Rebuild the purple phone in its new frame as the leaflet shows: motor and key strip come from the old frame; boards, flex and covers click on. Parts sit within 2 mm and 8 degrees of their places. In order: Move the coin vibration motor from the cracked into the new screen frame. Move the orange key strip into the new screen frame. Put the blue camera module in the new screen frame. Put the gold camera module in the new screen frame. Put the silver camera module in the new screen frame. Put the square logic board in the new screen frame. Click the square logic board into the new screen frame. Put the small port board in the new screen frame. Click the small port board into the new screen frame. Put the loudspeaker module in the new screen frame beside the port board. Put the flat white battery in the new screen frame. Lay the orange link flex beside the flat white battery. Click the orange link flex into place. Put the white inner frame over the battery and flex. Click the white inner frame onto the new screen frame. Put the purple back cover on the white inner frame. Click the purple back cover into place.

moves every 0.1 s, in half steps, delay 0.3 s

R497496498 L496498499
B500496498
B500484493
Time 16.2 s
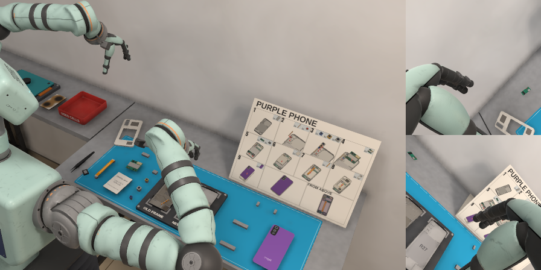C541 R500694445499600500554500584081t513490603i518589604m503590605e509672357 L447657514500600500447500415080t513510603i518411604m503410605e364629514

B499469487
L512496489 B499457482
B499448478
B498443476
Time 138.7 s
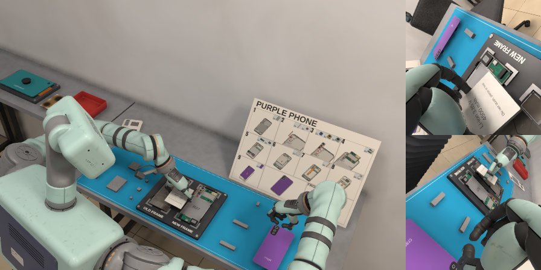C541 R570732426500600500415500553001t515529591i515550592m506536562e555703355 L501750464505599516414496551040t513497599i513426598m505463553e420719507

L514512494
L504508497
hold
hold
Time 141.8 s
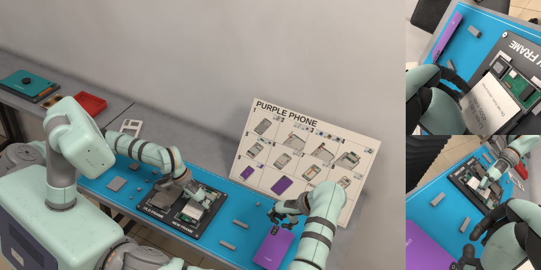C541 R570732426500600500415500553001t515529591i515550592m506536562e555703355 L511756460506599514413499550040t512497599i513427598m505463553e425723502

L497494501t500501501i500500501
L496492498t500502502i500499502
L496486498i500499502
L498482499t500500502
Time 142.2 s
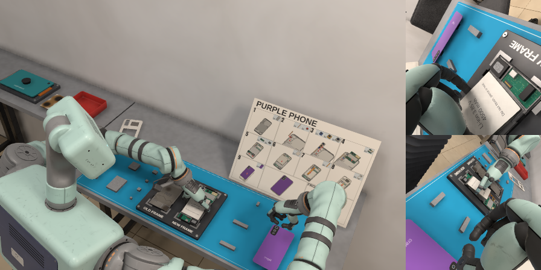C541 R570732426500600500415500553001t515529591i515550592m506536562e555703355 L511756461506599514413499550041t512498600i513425598m505463553e425723502

L497486501t500499500i500498502m500501503
Lt500500499m500501506
Li500498501m500501506
Lm500500505
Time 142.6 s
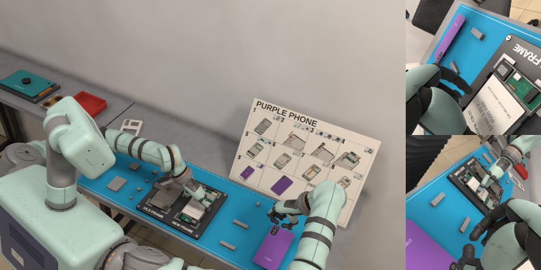C541 R570732426500600500415500553001t515529591i515550592m506536562e555703355 L511754460507599514413499550043t512499602i513424600m505463553e426722503

L496496500t500499498i500502497m500500505
L483488507t500493492i500508490
L469482515t501488490i501511490
L447486526497500501500t501489492i501511493
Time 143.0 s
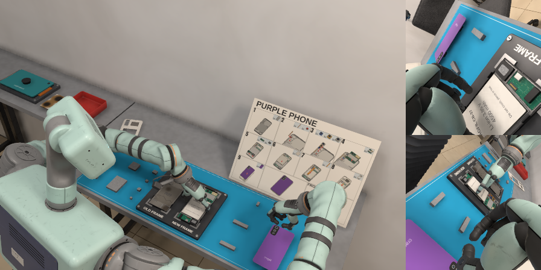C541 R570732426500600500415500553001t515529591i515550592m506536562e555703355 L510754461507599514413499550043t512499600i513423601m505464561e425722503

L428492536496500503500t501491496i501510498
L417496544496500503500t501490499i501511500
L411496548494500503500t500496500i500501500
L407498550494500503500t500497499i500501499m500500498e398498520
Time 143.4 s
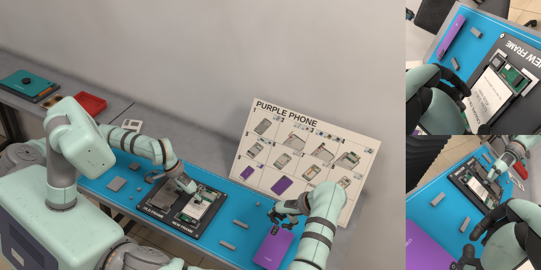C541 R570732426500600500415500553001t515529591i515550592m506536562e555703355 L500751466506599513413499550023t513486591i514436591m505464563e415720509

L407498550495500504500t500501500i500503500m500499500
L406498549495500504500t500499500
L407498550495500504500t501497500m500500501
L407498550495500502500t501496500i500502500
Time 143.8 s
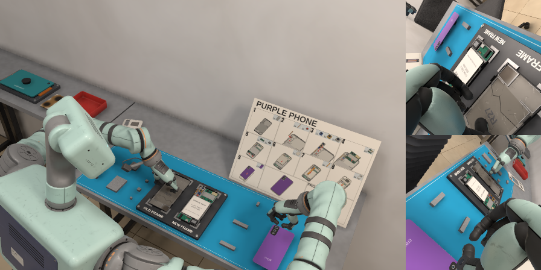C541 R570732426500600500415500553001t515529591i515550592m506536562e555703355 L481751477505599509413499549016t514481590i514441591m505464562e393719514

L408498548495500502500t500498500i500501500
L408498548495500504500t500499499i501503499m500500499
L407498550495502504500t500499500i500501500m500500499
L407498550494502503500i500502500e411458468
